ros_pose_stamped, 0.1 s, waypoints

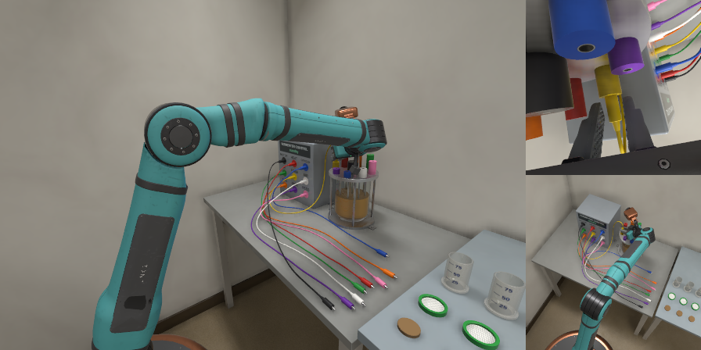R 817 357 1003, 2 86 -50, -100 3 0, 22. Base. Camera 345 -469 1251, 19 93 -31, 97 -22 -7
pose: {position: {x: 0.8167, y: 0.3570, z: 1.0025}, orientation: {x: -0.605, y: 0.620, z: 0.348, w: 0.357}}
gripper: {position: 0.0223}
base: {forward: 0.0000, left: 0.0000, turn_left: 0.000}

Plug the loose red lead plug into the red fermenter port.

pose: {position: {x: 0.8197, y: 0.3255, z: 1.0125}, orientation: {x: -0.606, y: 0.624, z: 0.343, w: 0.354}}
base: {forward: 0.0004, left: 0.0002, turn_left: -0.001}
